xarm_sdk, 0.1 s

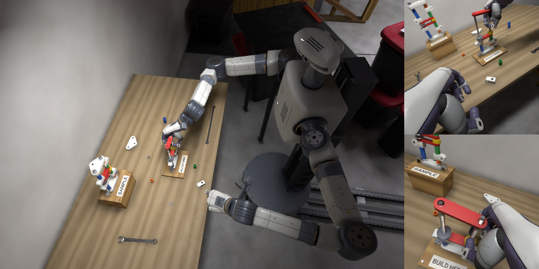R 633 74 124, 7 41 -91, 97 -25 -4, 1, tips 18 33 106, 20 52 107, 6 45 63, -10 43 56, -22 42 51. L 430 338 139, -11 -33 -94, -92 39 -3, 16, tips 18 -26 107, 17 -68 108, 6 -44 74, -10 -40 66, -21 -39 59. Base. Camera 477 712 1157, 1 -56 -83, -100 4 -4
right.set_servo_cartesian([633.1, 74.0, 124.3, -177.7, -24.2, 74.6])
right.set_gripper_position(6)
right.move_thumb(18.3, 32.5, 105.6)
right.move_index(19.5, 51.7, 107.3)
right.move_middle(6.3, 44.9, 62.9)
right.move_ring(-10.1, 43.2, 55.6)
right.move_little(-22.2, 41.9, 51.1)
left.set_servo_cartesian([430.2, 338.4, 138.9, -178.0, -20.2, -113.6])
left.set_gripper_position(138)
left.move_thumb(17.6, -25.6, 106.6)
left.move_index(17.2, -68.4, 108.1)
left.move_middle(6.5, -43.9, 74.1)
left.move_ring(-9.8, -40.0, 66.2)
left.move_little(-21.1, -38.6, 59.3)
base.move(0.0, 0.0, 0.0)

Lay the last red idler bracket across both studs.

right.set_servo_cartesian([633.1, 74.0, 113.2, -177.6, -24.1, 74.5])
right.set_gripper_position(0)
right.move_thumb(17.3, 34.5, 104.6)
right.move_index(19.5, 47.7, 105.3)
right.move_middle(6.3, 44.7, 63.1)
right.move_ring(-10.1, 43.2, 56.6)
right.move_little(-21.5, 41.1, 50.9)
left.set_servo_cartesian([430.5, 338.3, 139.0, -178.0, -20.2, -113.6])
left.set_gripper_position(134)
left.move_thumb(17.6, -25.3, 106.6)
left.move_index(17.8, -68.3, 107.8)
left.move_middle(6.5, -43.8, 73.5)
left.move_ring(-9.9, -40.0, 66.3)
left.move_little(-20.8, -38.6, 59.3)
base.move(-0.1, 0.1, 0.0)
